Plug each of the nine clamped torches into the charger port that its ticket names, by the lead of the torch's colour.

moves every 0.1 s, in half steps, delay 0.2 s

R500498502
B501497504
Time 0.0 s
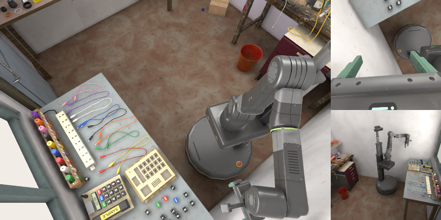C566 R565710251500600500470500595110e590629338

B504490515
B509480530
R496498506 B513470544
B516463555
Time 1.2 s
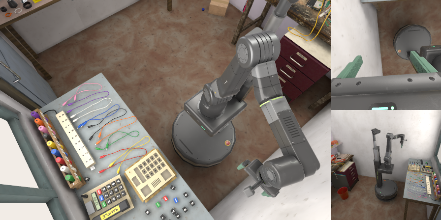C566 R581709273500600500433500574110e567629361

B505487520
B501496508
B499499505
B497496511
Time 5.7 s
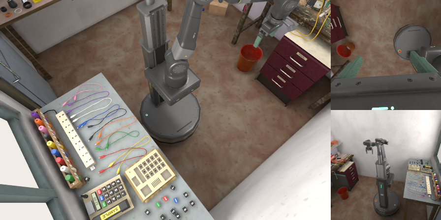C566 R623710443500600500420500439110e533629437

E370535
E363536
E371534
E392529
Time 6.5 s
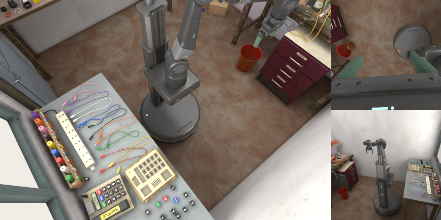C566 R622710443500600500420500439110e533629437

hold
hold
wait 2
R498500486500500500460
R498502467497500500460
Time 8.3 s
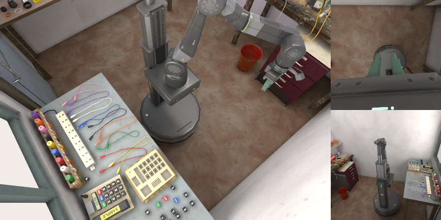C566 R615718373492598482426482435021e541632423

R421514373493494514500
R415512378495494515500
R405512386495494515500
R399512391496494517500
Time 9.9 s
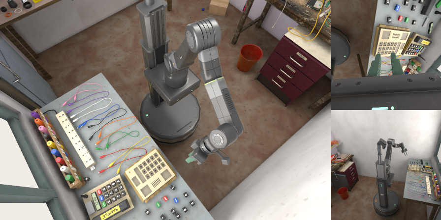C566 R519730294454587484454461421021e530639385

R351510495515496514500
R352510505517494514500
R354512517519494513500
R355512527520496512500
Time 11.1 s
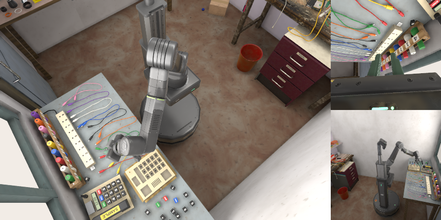C566 R421740309436576514470492405021e492648371

R441504527510498502500
R463502518507500502500
R482500510
hold
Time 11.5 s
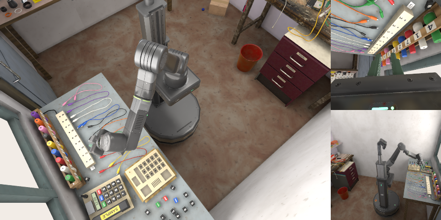C566 R407741315435574519471499404021e486650370

hold
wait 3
R503498503
hold
hold
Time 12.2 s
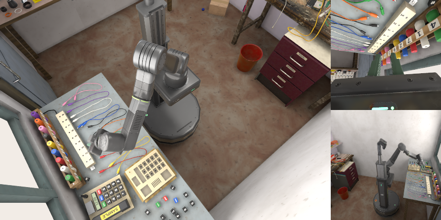C566 R406742316435573520470500404021e485650370

hold
R501500502
R501510502e500512500
R503524503e500526500
R503536503e500538500
R501544502e499544498
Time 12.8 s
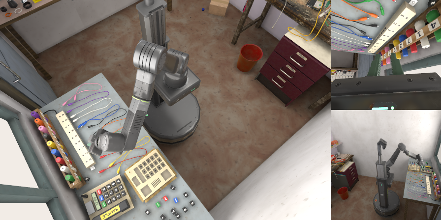C566 R406743316435573520470500404021e485653370

R501550502e496546495
R501544502e497542497
R501538502e499540498
R501536502e498540501
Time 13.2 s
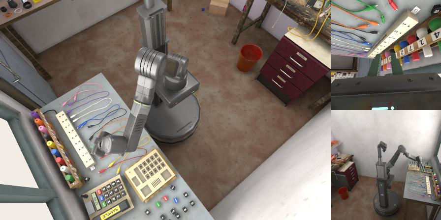C566 R406754316435573520470500404021e484662369

R501536502e498540501
R501538502e500540500
R501538502e499540498
R500538503e499540498
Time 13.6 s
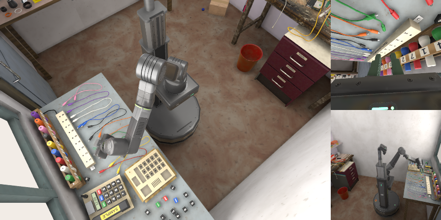C566 R406762316435573520470500404021e484671369

R500536503e498540501
R501536502e500542500
R501540502e500542500
R501540502e499542498
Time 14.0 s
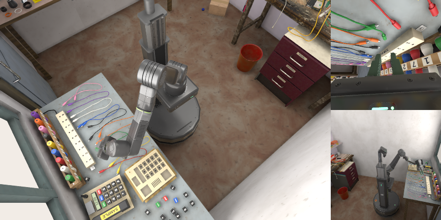C566 R406771316435573520470500404021e484680369

R501534502e500540500
R501522502e501534504
hold
hold
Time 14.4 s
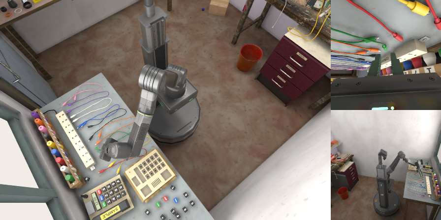C566 R406779316435573520470500404021e485688370

hold
hold
hold
R493502504499496496500
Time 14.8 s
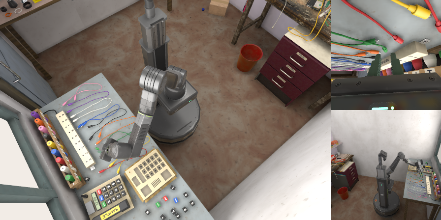C566 R406780316435573520470500404021e485688370

R482508507498492491500
R472518513497490490500
R469528513497488487500
R478528511497490490500
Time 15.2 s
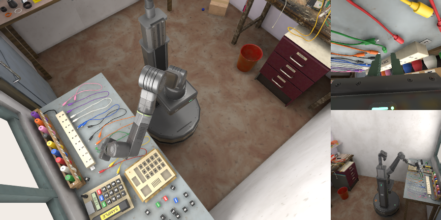C566 R403781317437576517474500403021e482688372

R490522506498496494500
R497512503
R500506500
hold
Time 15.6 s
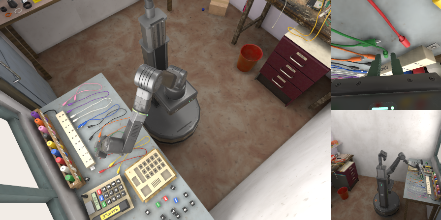C566 R399787319442580513479500402021e479689372

hold
R501498502500500500479
hold
hold
hold
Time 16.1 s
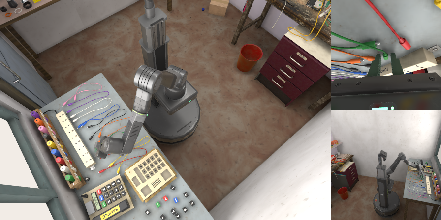C566 R399787319442580513479500402021e479689372

hold
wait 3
R501484502496500501500
R501468504490504501500
R499450514472518495500
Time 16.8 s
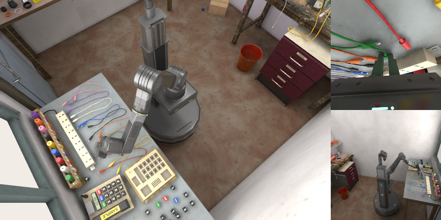C566 R399787319442580512479500402010e480689372

R495440525453534488500
R489444533438548479500
R484460537431558472500
R478474539430562468500
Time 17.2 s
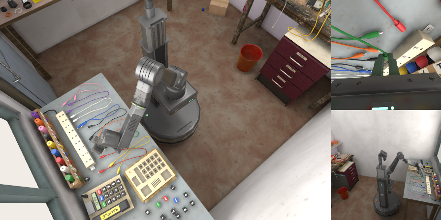C566 R398776322447585500461476411010e482681384

R474482538430566468500
R472486537432568466500
R470490536435568466500
R466492531436570465500
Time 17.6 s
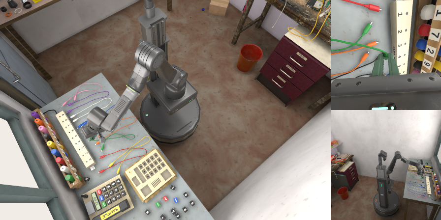C566 R394771329461589478424455453010e480677394

R461496522438568464500
R456500504441560468500
R450504482451550473500
R446512459463534481500
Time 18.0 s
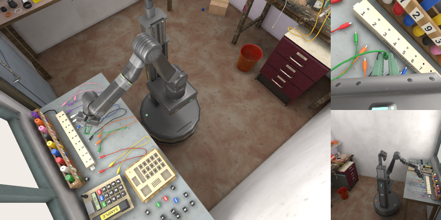C566 R384770336465580451407476526010e475676403

R446520446474522488500
R460520453485510495500
R477514470493504498500
R492504488
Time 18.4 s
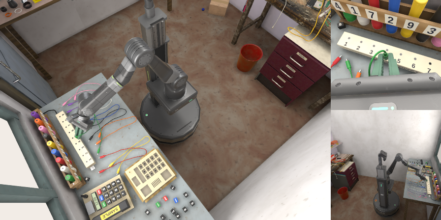C566 R372773327462571440414498552010e465682397

hold
R503498500
hold
hold
